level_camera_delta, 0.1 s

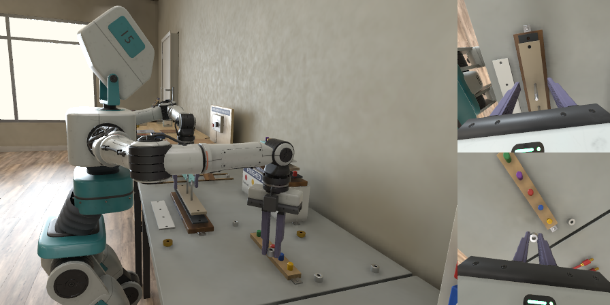R 127 400 732, 1 100 -1, 91 -1 -41, 21. L -158 384 1205, 1 100 0, 95 -1 33, 74. Base. Camera 477, 1 20 98, 100 -4 0

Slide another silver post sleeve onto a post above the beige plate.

R471486544501497500479 L479501547500500501475 B500500500
